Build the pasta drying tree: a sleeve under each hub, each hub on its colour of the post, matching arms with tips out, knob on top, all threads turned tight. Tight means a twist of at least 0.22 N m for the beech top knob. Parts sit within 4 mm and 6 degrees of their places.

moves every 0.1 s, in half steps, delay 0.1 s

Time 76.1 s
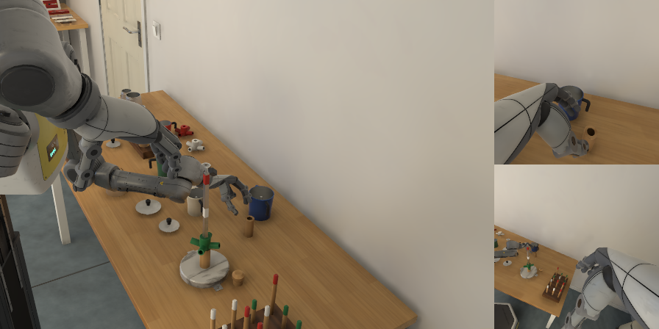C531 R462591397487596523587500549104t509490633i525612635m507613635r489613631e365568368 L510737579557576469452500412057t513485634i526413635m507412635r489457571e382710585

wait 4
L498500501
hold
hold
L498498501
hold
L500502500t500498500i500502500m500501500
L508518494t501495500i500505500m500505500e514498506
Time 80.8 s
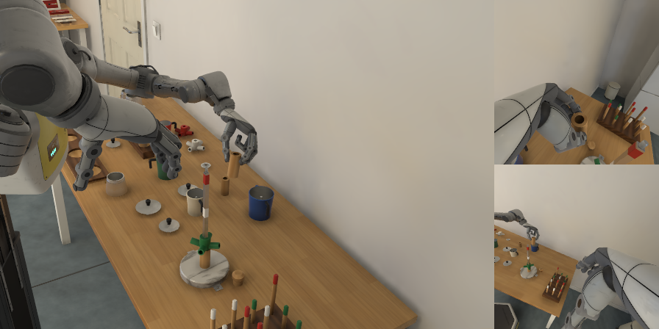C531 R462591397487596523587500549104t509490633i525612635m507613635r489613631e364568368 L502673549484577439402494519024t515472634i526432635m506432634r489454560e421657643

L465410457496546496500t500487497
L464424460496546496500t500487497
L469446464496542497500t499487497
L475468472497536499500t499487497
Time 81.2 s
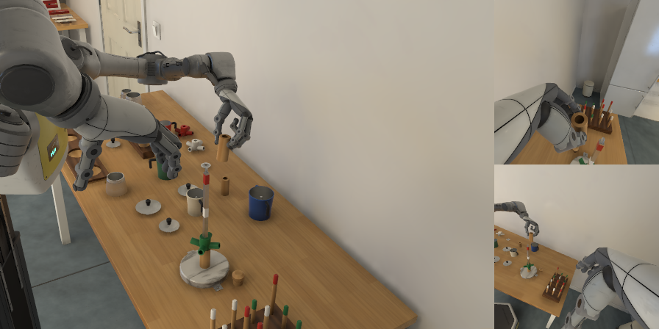C531 R462591397487596523587500549104t509490633i525612635m507613635r489613631e364568368 L494656540468577446413498549024t515472634i526432635m506432634r489454560e431646642

L484488481496526500500t499487497m500505499
L488498490497518499500t499489498i499506499m500504499
L493500495t499491498i499505499m500503499
L496498500t499491498
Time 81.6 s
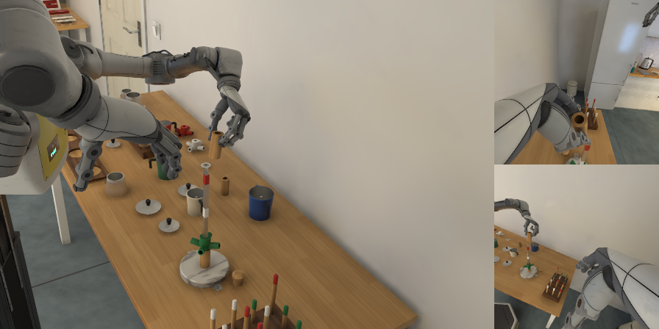C531 R462591397487596523587500549104t509490633i525612635m507613635r489613631e364568368 L490652536458577452425500566024t515472634i526432635m507432635r489454560e436645639

L496498502498500501500t499491498
Lt499491498
L499500503t499491498
Lt499491498
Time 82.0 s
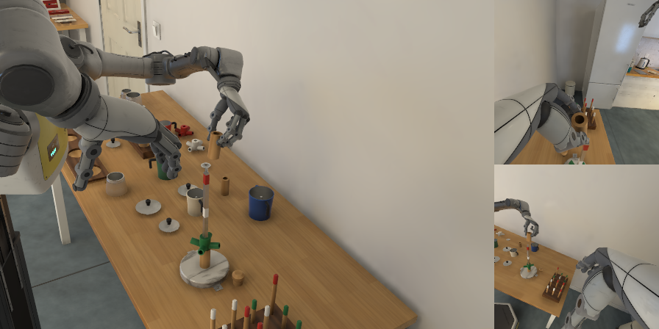C531 R462591397487596523587500549104t509490633i525612635m507613635r489613631e364568369 L490652536457576452426500567024t515472634i526432635m507432635r489454560e437645639

Lt498491498
Lt498491498
L496498500502500499500t498491498
L486502489506500495500t498491498
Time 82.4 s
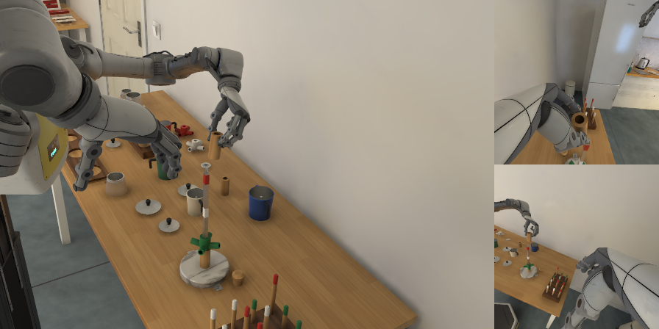C531 R462591397487596523587500549104t509490633i525612635m507613635r489613631e364568368 L490652536457576452425500567024t515472634i526432635m507432635r489454560e436645639

L475508477510500488500t498491498
L468516471511500486500t498491498
L469524473509500487500t498491498
L479532484t498491498
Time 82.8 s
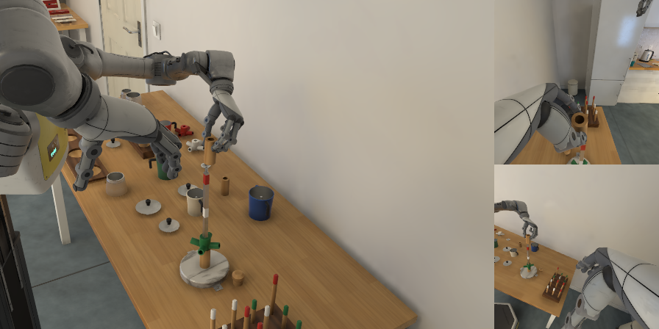C531 R462591397487596523587500549104t509490633i525612635m507613635r489613631e364568369 L486655531463583457426501567024t515472634i526432635m507432635r489454560e437645638

L491536496t498491498
L496534502500500500500t498491498
L499526503t498491498
L496514502t498491498
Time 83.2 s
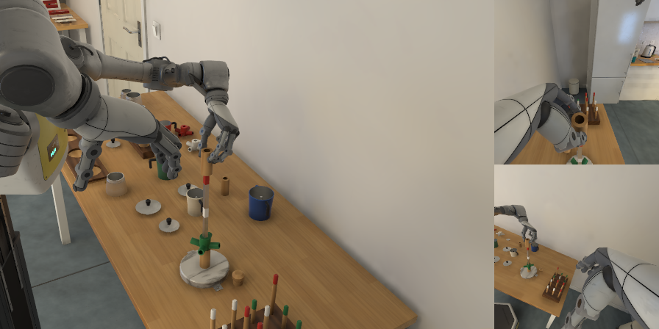C531 R462591397487596523587500549104t509490633i525612635m507613635r489613631e364568368 L485662530465584458426502567024t515472634i526432635m507432635r489454560e436649637

L496504502t498491498
Lt498491498
Lt498491498
L499502503t498491498
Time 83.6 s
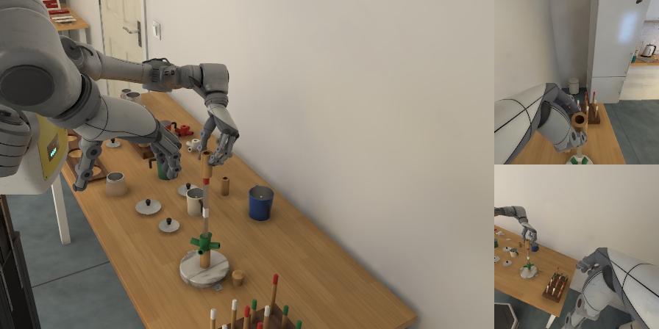C531 R462591397487596523587500549104t509490633i525612635m507613635r489613631e364568368 L484664530465584458426502567024t515472634i526432635m507432635r489454560e435650637

L499524503t498491498
L497548504t498491498
L496572502t498491498
L496584502t497491498
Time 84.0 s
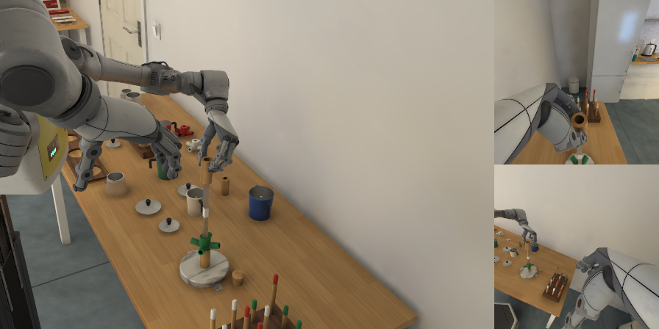C531 R462591397487596523587500549104t509490633i525612635m507613635r489613631e364568368 L485670530465584458426502567024t515472634i526432635m507432635r489454560e434653637

L497592504t497491497
L497592504t498489497i499506498m500504499
L499592503t497491498m500503499
L499592503t497490498i498507498m500504499
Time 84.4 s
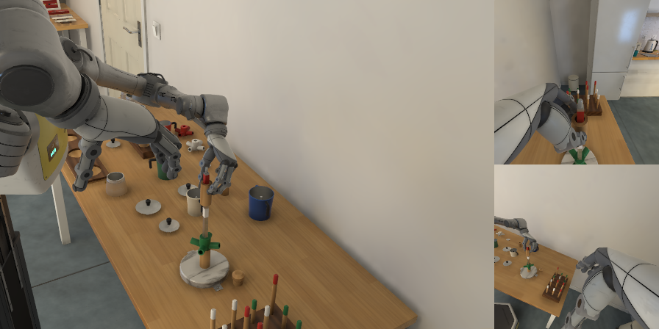C531 R462591397487596523587500549104t509490633i525612635m507613635r489613631e364568368 L484689530464584458426501567024t515472634i526431635m507432635r489454560e428662635

L497592504t498488497
L497588504t498487497i498508498m500505499
L497578504t497487497
L497564504t497488497
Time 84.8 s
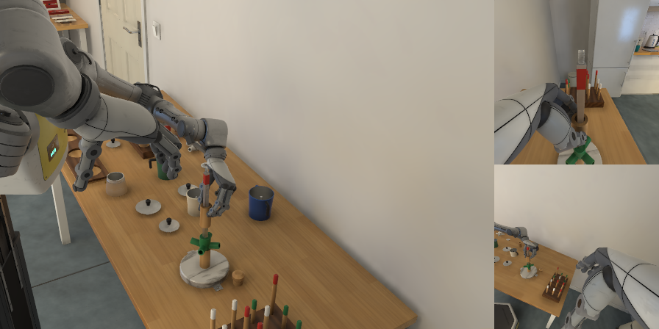C531 R462591397487596523587500549104t509490633i525612635m507613635r489613631e364568368 L485708530464584458426502567024t515471634i525431635m507432635r489454560e423671632

L499544503t497488497m500505498
L499526503t497488497
L497510504t497488497
L497502504t497488496
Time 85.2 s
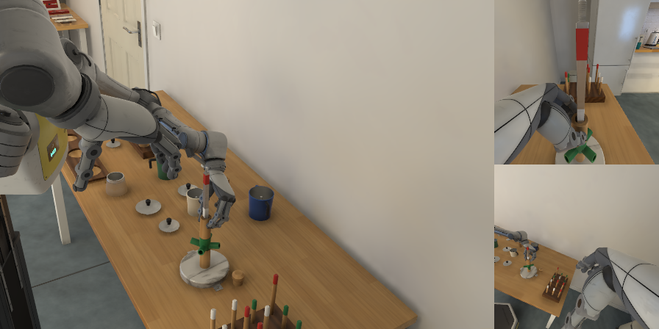C531 R462591397487596523587500549104t509490633i525612635m507613635r489613631e364568368 L485717530464584458426502567024t515472634i525431635m507432635r489454560e421675630

Lt497488497
Lt497488497
Lt497491498i499506498m500503499
Lt499497499i500502499m500501499
Lt500501500i500499500m500499500
hold
Lt500501500i500499500m500499500
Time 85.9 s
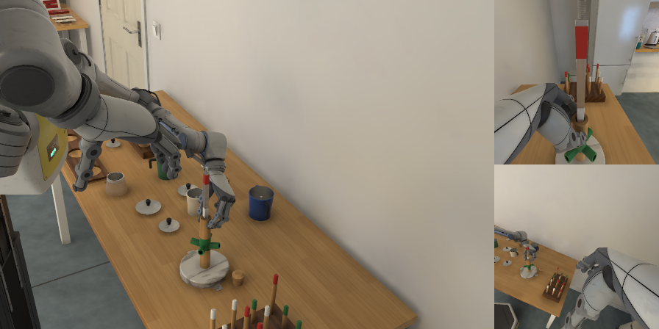C531 R462591397487596523587500549104t509490633i525612635m507613635r489613631e364568368 L485717530465584458425502567025t515472634i526430635m507431635r489454560e421675630

L498498501t500501500m500499500
Lt500503500i500497500m500497500
Lt499506500i500492500m500491500r500501503
Lt498509500i500489500m500488500r500501506
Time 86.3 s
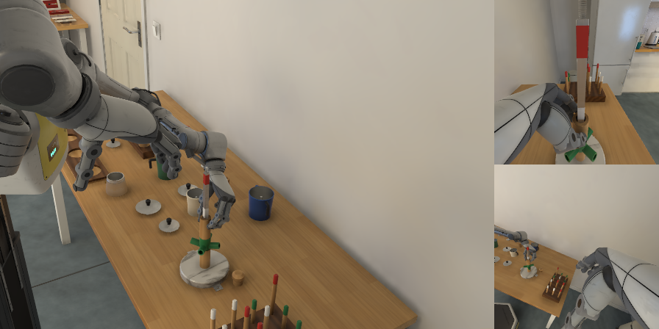C531 R462591397487596523587500549104t509490633i525612635m507613635r489613631e364568368 L485717530465584459425502567029t515474634i526429636m507430635r489454560e421675630

Lt498511500i500488500m500487500r500501507
Li500491500m500491500r500501506
Lr500501505
Lt500501500m500498500r500501504
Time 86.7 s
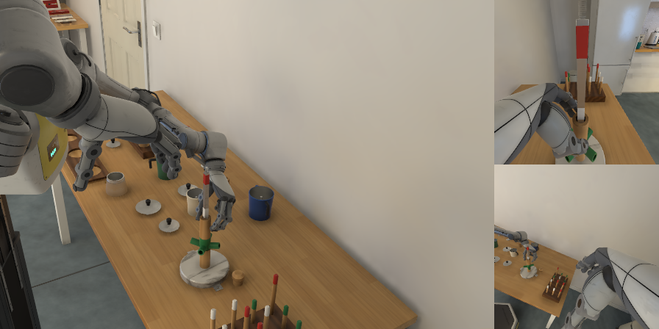C531 R462591397487596523587500549104t509490633i525612635m507613635r489613631e364568368 L485717530465584458426502567054t513485634i526415636m507415635r489455567e421675630

Lt500499500
L500496504
L513484521
L528470538501498497500
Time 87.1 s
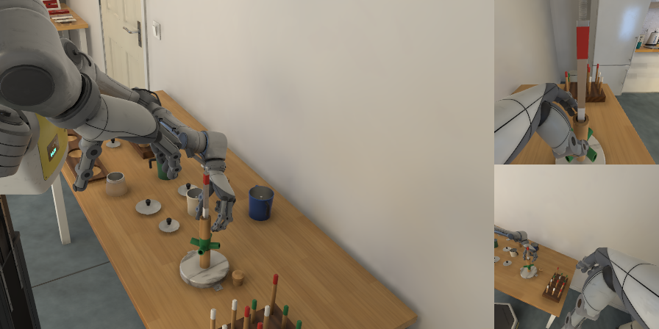C531 R462591397487596523587500549104t509490633i525612635m507613635r489613631e364568368 L485716530465584458426502567056t513486634i526413636m507413635r489456571e421675630

L542454553505498493500
L546446564511496486500
L542444571518490473500
L533450575521484462500
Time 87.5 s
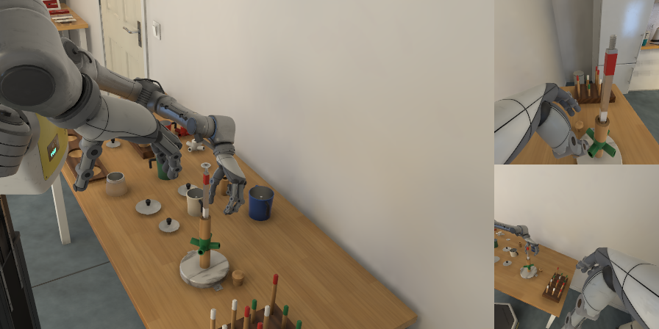C531 R462591397487596523587500549104t509490633i525612635m507613635r489613631e364568368 L494707542472588462424504565056t513485634i526413636m507413635r489456571e423667635

L526452588521480458500
L523458603518476460500
L522466614513472464500
L520476620508470467500
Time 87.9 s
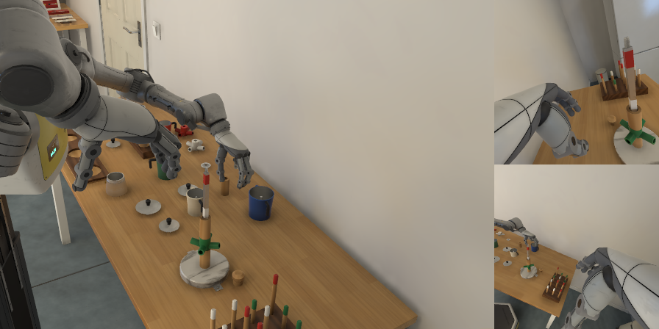C531 R462591397487596523587500549104t509490633i525612635m507613635r489613631e364568369 L501698561503596474418517554056t513485634i526413636m507413635r489456571e414662644

L515482624505470470500e411512522
L510488627500470473500e408516517
L504494628497468477500e410514512
L499500628495468478500e413516505
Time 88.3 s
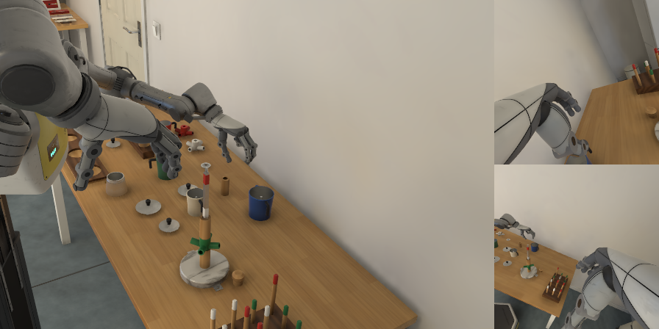C531 R462591397487596523587500549104t509490633i525612635m507613635r489613631e364568368 L505695587527594479413533537056t513485634i526413636m507413635r489456571e396663649

L495504628493470481500e418520497
L490508628489470483500e421524490
L487512630486468485500
L482518630485468488500
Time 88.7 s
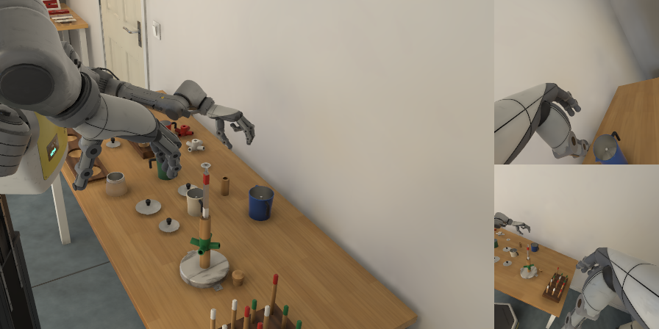C531 R462591397487596523587500549104t509490633i525612635m507613635r489613631e364568368 L505695613543588481413546516056t513485634i526413636m507413635r489456571e379665650

L477522628483468488500
L472524626481468489500
L466528624480468492500
L463530622479468493500
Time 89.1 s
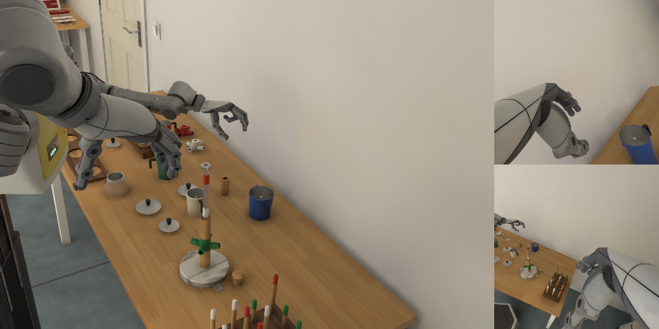C531 R462591397487596523587500549104t509490633i525612635m507613635r489613631e365568368 L501698638554582480416553490056t513485634i526413636m507413635r489456571e366669647

L459534619477468494500
L454538617477468494500
L448542615476466496500
L444546611472464498500
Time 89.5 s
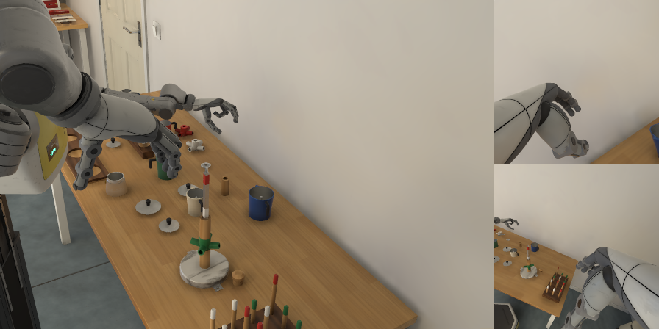C531 R462591397487596523587500549104t509490633i525612635m507613635r489613631e365568368 L493705663562576480423553464056t513485634i526413636m507413635r489456571e359671644

L441548606470464499500
L436550604471462501500
L431554599471460501500
L429556594470458502500
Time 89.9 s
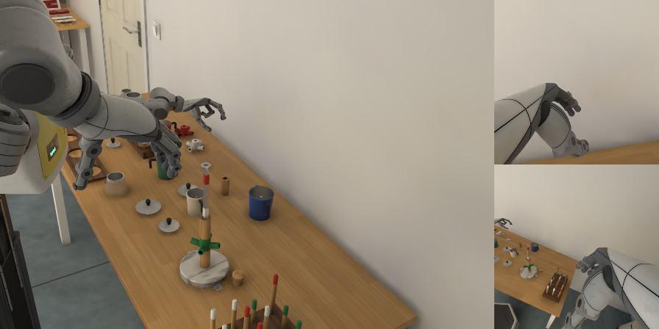C531 R462591397487596523587500549104t509490633i525612635m507613635r489613631e365568368 L481714684567572481436543436056t513485634i526413636m507413635r489456571e354674640

L427558586470456504500
L428560579469454505500
L431558568471452505500
L434556560474452506500
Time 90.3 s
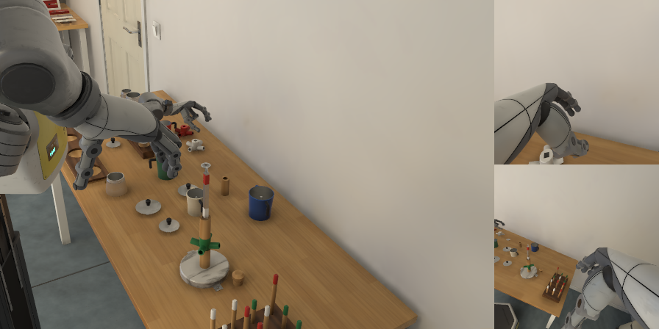C531 R462591397487597523587500549104t509490633i525612635m507613635r489613631e365568368 L467725702571569486458525413056t513485634i526413636m507413635r489456571e353683632

L438554547475450508500
L445550539478448509500
L455544527482448509500
L467538519484448508500
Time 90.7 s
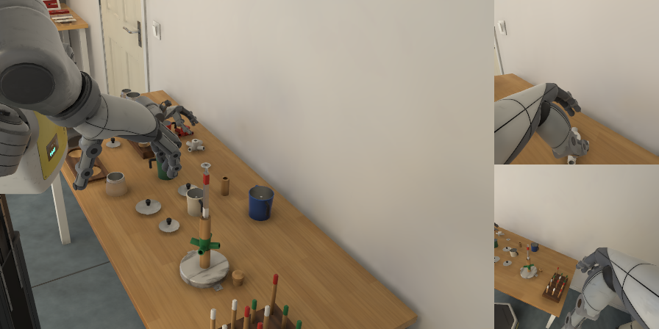C531 R462591397487597523587500549104t509490633i525612635m507613635r489613631e365568368 L455735712570571499490508401056t513485634i526413636m507413635r489456571e362696619

L478530509487452509500
L488524504491460509500
L493516499495470507500
L498510496498480505500
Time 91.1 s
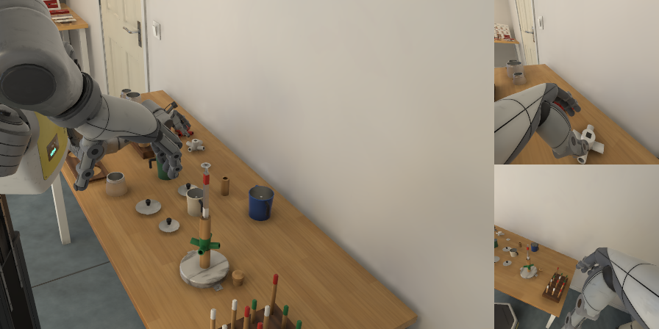C531 R462591397487597523587500549104t509490633i525612635m507613635r489613631e365568368 L451740715565575513520501402056t513485634i526413636m507413635r489456571e379703607

L499506498499488503500
hold
hold
hold
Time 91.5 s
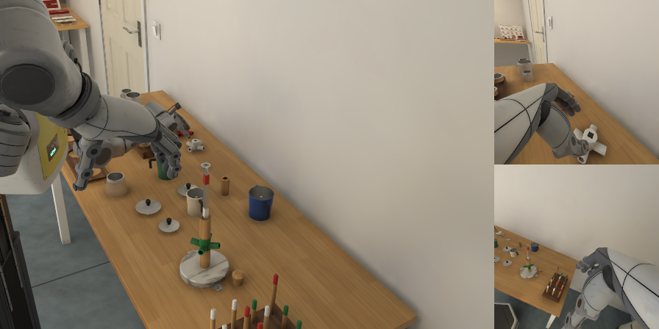C531 R462591397487597523587500549104t509490633i525612635m507613635r489613631e365568368 L451741715562576518527500404056t513485634i526413636m507413635r489456571e385704604

hold
L499498498
hold
L499498498
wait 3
L509520500t501496500i500504500m500503500
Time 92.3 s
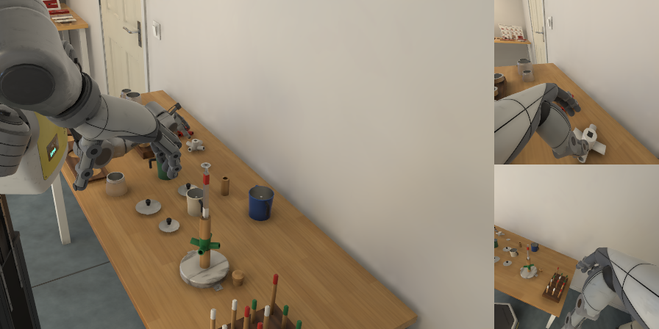C531 R462591397487596523587500549104t509490633i525612635m507613635r489613631e365568368 L451741715562576518527500404056t513485634i526413636m507413635r489456571e385705604

L522540500t501495501i500505500m500505501
L528550502499500503500i500505500
L527544504t501496500i500505500m500505500
L521536505t501496500i500506500m500506500
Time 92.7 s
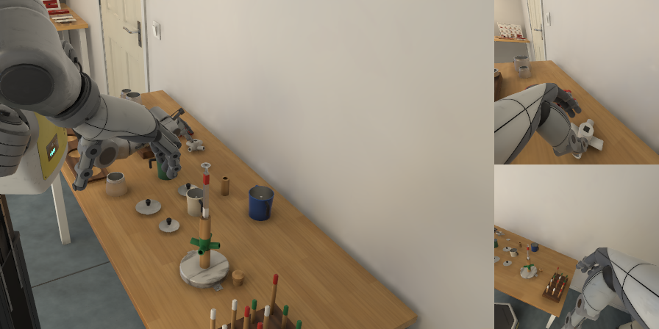C531 R462591397487596523587500549104t509490633i525612635m507613635r489613631e365568368 L455748715562577517527500404048t513481634i526417636m507417636r489456571e390704604

L516528505t501495500i500506500m500506500
L508516503i500506500m500506500
L503506501t501496500i500506500m500506500
Lt501495500i500506500m500506500
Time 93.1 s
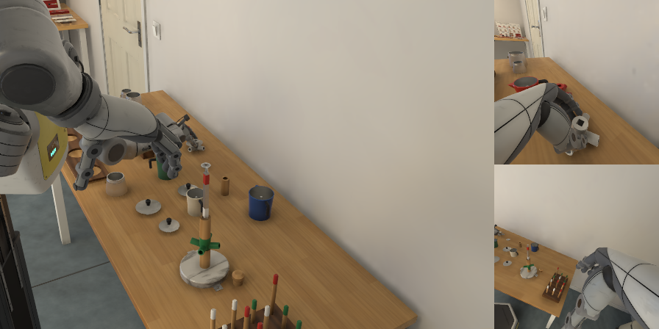C531 R462591397487596523587500549104t509490633i525612635m507613635r489613631e364568368 L459754716561577517527500404035t514476634i526425636m507424636r489456571e396702606

L500500500t501495500i500506500m500506500
L500500500t500500499i500504500m500506500
Lt501494499i499503499m500503499
Lt501485497i499506498m499505497r500500498
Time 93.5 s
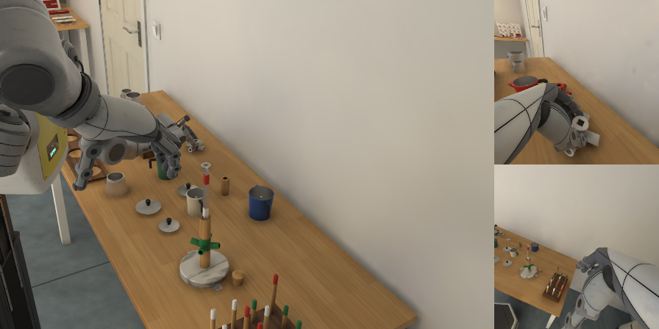C531 R462591397487596523587500549104t509490633i525612635m507613635r489613631e365568368 L459754716561577517527500404029t514475635i526430636m507430636r489456571e396702606

Lt502476494i499509497m499508496r500500497
L498496501t502476493i499510497m499510496r500500497
L498474501t502476493i498511497m500511496r500500497
L498448501t502477494r500500497
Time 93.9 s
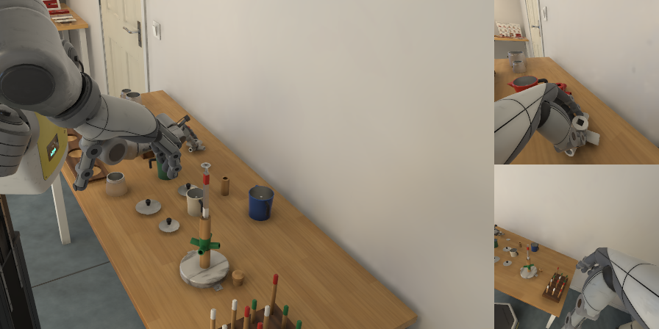C531 R462591397487596523587500549104t509490633i525612635m507613635r489613631e365568368 L459754716561577517527500404026t515472634i526431636m507430635r489456568e396702606

L498428496499508498500t502477494r500500497e462504508
L501418488501516497500t502477494r500499497e445502516
L508418467501526497500t502477493i498512496r500499497
L516422443501532497500t502477493r500499497
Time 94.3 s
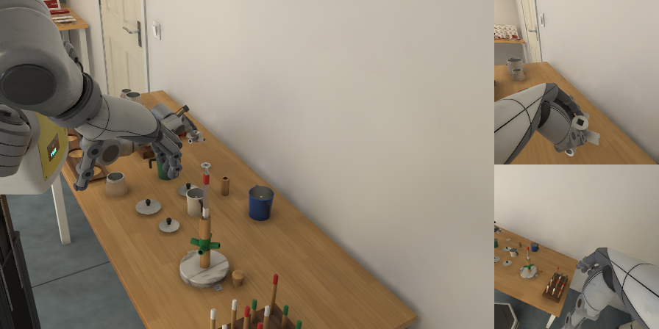C531 R462591397487596523587500549104t509490633i525612635m507613635r489613631e365568368 L460742715563577515522500403026t515472634i526430636m507430636r489456565e390703607

L520428420501534497500t502477493r500499497
L522432411501530497500t502477494
L522436406501528497500t502477494r500499498
L521438404500526500500t502477494r500499499
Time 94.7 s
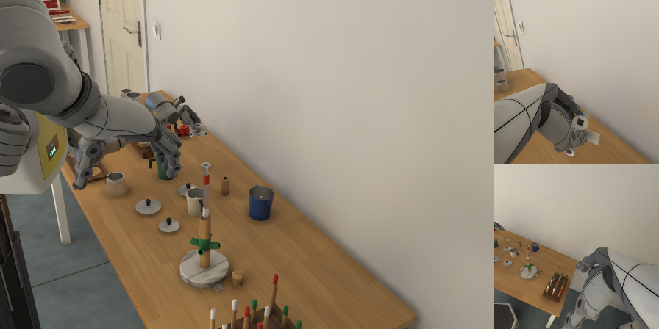C531 R462591397487597523587500549104t509490633i525612635m507613635r489613631e365568368 L464727700565576502502501400026t515472634i526431636m507430636r489454561e377704605

L519440403500524500500t502477493
L517442404500522500500t502477493e468504489
L516442402499522498500t502477493
L515444401498522501500t502477493
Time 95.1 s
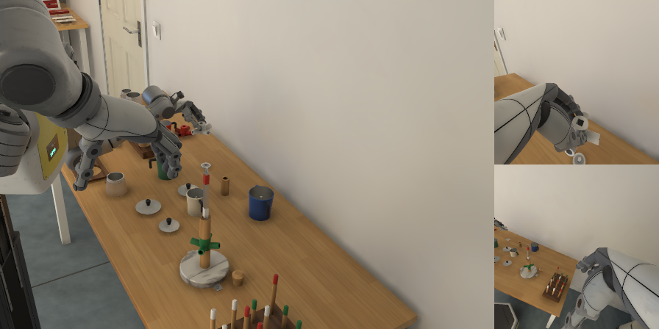C531 R462591397487596523587500549104t509490633i525612635m507613635r489613631e365568368 L468715680565576493486503401026t515472634i526431635m507431635r489453560e371706601

L512444400498522501500t502477493
L511446402498524501500t502477493
L509452411498526501500t502477493
L507458425496526502500t502477493
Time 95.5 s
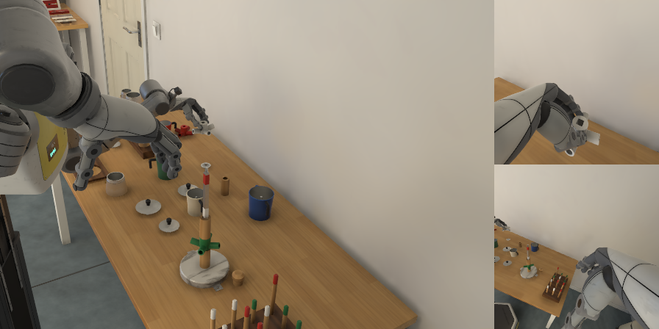C531 R462591397487596523587500549104t509490633i525612635m507613635r489613631e365568368 L471704659562576483471502404026t515472634i526431635m507431635r489453560e367707599

L502472450496522502500t502477493
L499486476496516502500t501477493
L499494494t501477493
Lt501477493
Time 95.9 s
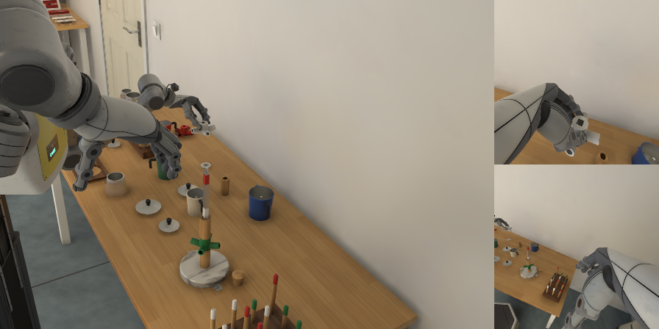C531 R462591397487596523587500549104t509490633i525612635m507613635r489613631e365568368 L472698647558577473458501409026t515472634i526431635m507431635r489453560e365705602

Lt501477493
Lt501477493
Lt501477493
Lt501477493
L496500502t501477493
L497500504t501477493
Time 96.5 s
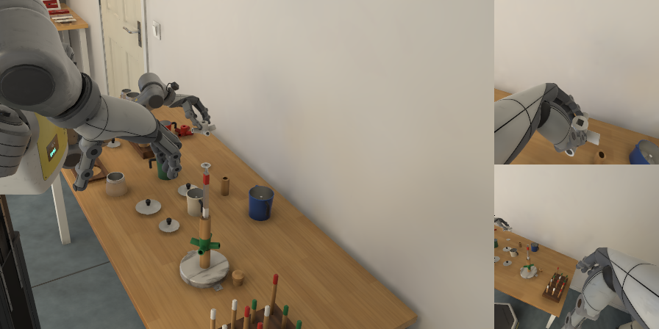C531 R462591397487596523587500549104t509490633i525612635m507613635r489613631e365568368 L473697647557577472457500410026t515472634i526431635m507431635r489453560e365705603

Lt501477493
Lt501477493i499511497
Lt501477493
Lt501477493
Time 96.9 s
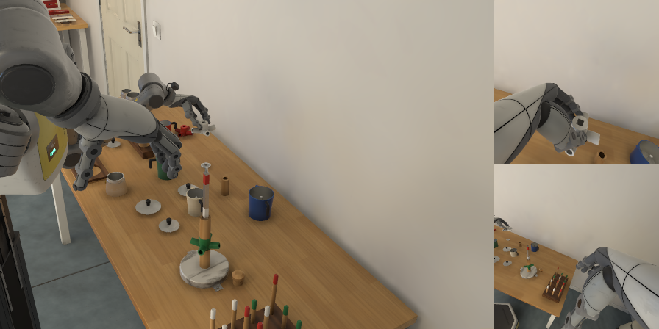C531 R462591397487596523587500549104t509490633i525612635m507613635r489613631e365568368 L473697648557577472457500410026t515472634i526431635m507431635r489453560e365705603

Lt501477493 B498504500
Lt501477493 B492515500
Lt501477493 B484529499
Lt501477493 B479540499
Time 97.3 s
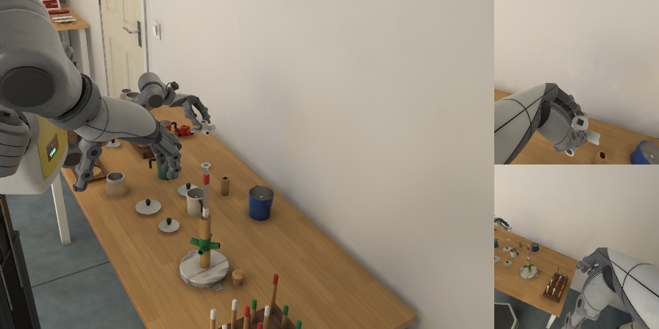C531 R462592398487596523587500549104t509490633i525612635m507613635r489613631e363568370 L472697649557577473457500410026t515472634i526431636m507430636r489453560e364705605

L488502515t501477493 B478542499
Lt501477493 B481537499
Lt501477493 B487523499
Lt501477493
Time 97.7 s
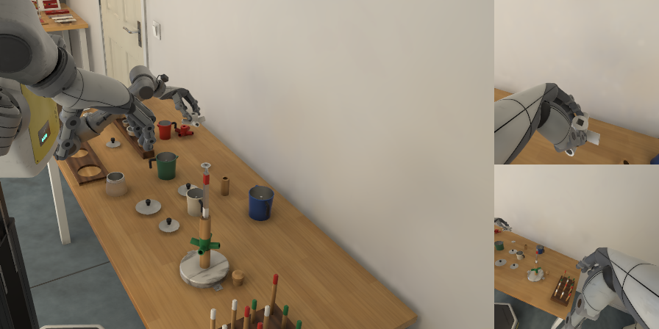C531 R449590417488597522587500549104t509490633i525612635m507613635r489613631e353568386 L461698667558577472456499410026t515472634i526431636m507430636r489453560e354705620

Lt501477493
Lt501477493
Lt501477493
Lt501477493
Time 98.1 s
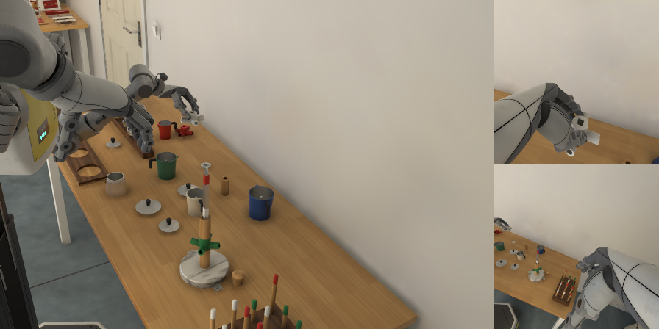C531 R450592414487596524587500548104t509490633i525612635m507613635r489613631e352568388 L461697665557577472456500410026t515472634i526431636m507430636r489453560e354705622

Lt501477493
Lt501477493
Lt501477493
Lt501477493
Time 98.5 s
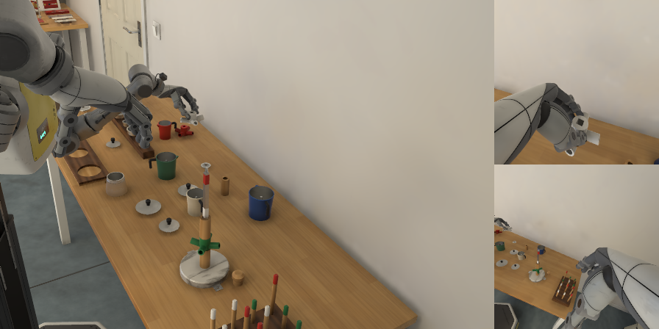C531 R448591417487597523587500549104t509490633i525612635m507613635r489613631e352568388 L460698667557577472456500410026t515472634i526431636m507430636r489453560e353705622

Lt501477493
L497496499500502500500t501477493
L498486501499510503500t501477493m499510496
L504472496497522508500t501477493
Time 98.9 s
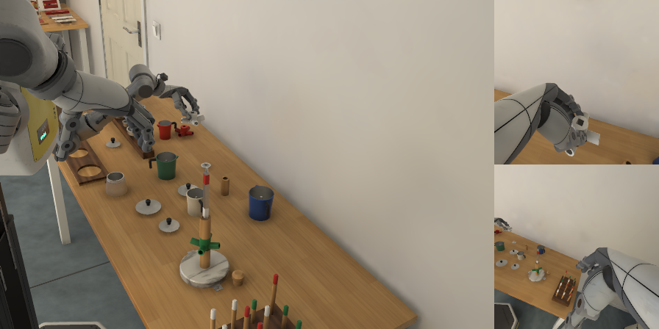C531 R450591416487596523587500549104t509490633i525612635m507613635r489613631e352568388 L461697666557577472456500410026t515472634i526431636m507430636r489453560e353705622

L518460478496534511500t501477493
L532454457497542513500t501477493
L543454434498544510500t501477493
L547456416497542508500t501477493
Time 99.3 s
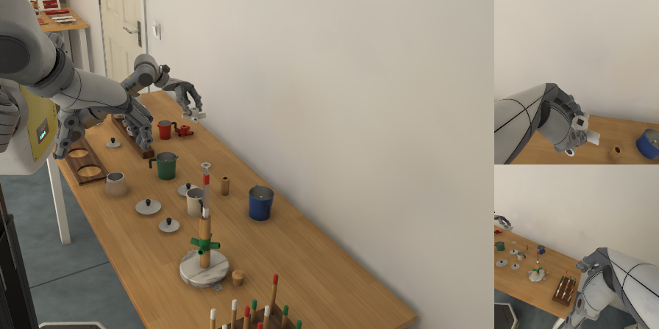C531 R449591416487597523587500549104t509490633i525612635m507613635r489613631e352568388 L464691661545580460438495422026t515472634i526431636m507430636r489453560e357699635

L548460404496540506500t501477493
L546464401496536506500t501477493
L544468400497532504500t501477493
L542470396496530502500t501477493
